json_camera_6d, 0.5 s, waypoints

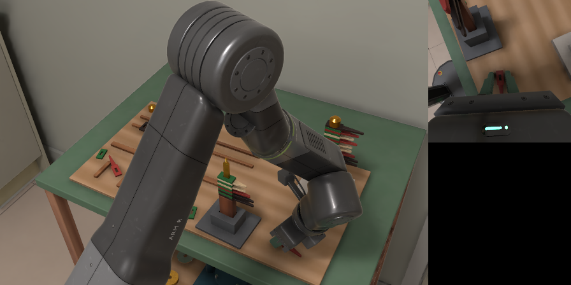R 139 195 996, -27 44 86, 75 -46 47, 25. Base. Camera 1655, -4 -75 -66
{"arm": {"position": [0.139, 0.195, 0.996], "rotation": [-0.601, -0.773, 0.204, 0.751, -0.459, 0.474], "gripper": 0.025}, "base": [0.000, 0.000, 0.000]}

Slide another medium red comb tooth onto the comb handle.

{"arm": {"position": [0.138, 0.189, 0.992], "rotation": [-0.601, -0.773, 0.204, 0.751, -0.459, 0.475], "gripper": 0.000}, "base": [0.000, 0.000, 0.000]}
